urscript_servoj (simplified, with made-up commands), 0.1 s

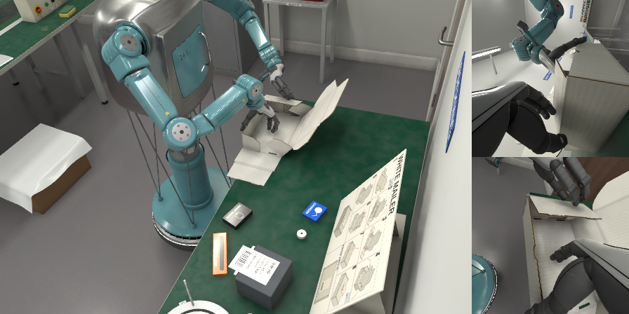R joints 47 21 -65 102 46 -84 25, 376 -32 841, -34 -18 -92, 66 66 -37, 96, tips 16 -7 123, 21 104 125, 4 113 123. L joints 18 52 -52 107 22 12 -18, 449 128 886, 75 -36 -55, -5 81 -59, 38, tips 15 -19 124, 21 -71 125, 4 -74 125. Torso joints 338. Base. Camera 906 -1127 1880, -36 62 -69, 91 41 -10
right: servoj([0.8163, 0.3654, -1.1295, 1.7872, 0.7947, -1.4734, 0.4333])
right: rq_move(0)
right: set_thumb([0.016, -0.007, 0.123])
right: set_index([0.021, 0.104, 0.125])
right: set_middle([0.004, 0.113, 0.123])
left: servoj([0.3061, 0.9104, -0.9104, 1.8691, 0.3876, 0.2150, -0.3094])
left: rq_move(153)
left: set_thumb([0.015, -0.019, 0.124])
left: set_index([0.021, -0.071, 0.125])
left: set_middle([0.004, -0.074, 0.125])
set_torso([0.338])
set_base([0.000, 0.000, 0.0000])

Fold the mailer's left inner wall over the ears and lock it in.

right: servoj([0.8209, 0.3660, -1.1168, 1.8125, 0.8363, -1.5373, 0.4686])
right: rq_move(11)
right: set_thumb([0.014, -0.005, 0.123])
right: set_middle([0.005, 0.099, 0.127])
left: servoj([0.3090, 0.9048, -0.9113, 1.8825, 0.3844, 0.1765, -0.3149])
left: rq_move(149)
left: set_thumb([0.015, -0.020, 0.124])
left: set_index([0.021, -0.075, 0.126])
set_base([0.000, 0.000, -0.0006])
